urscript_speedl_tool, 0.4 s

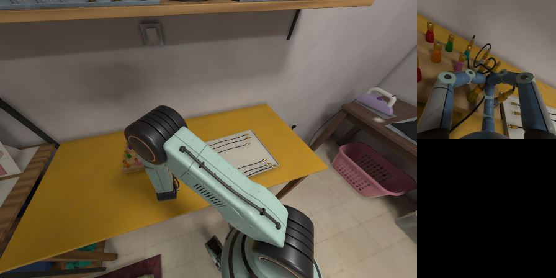R -223 612 458, -21 18 96, 98 -1 22, 3, tips 0 -11 132, 8 5 131, -3 8 131. Base. Head -34 49. Camera 713, 0 75 66, 100 0 0

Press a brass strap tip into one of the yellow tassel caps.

speedl(in_tool([0.014, 0.001, -0.001, 0.00, 0.00, 0.00]), a=5)
rq_move(244)
set_thumb([0.000, -0.055, 0.026])
set_index([0.054, 0.032, 0.037])
set_middle([-0.055, 0.040, 0.039])
set_base([0.000, 0.000, 0.000])
set_head([0.00, 0.00])
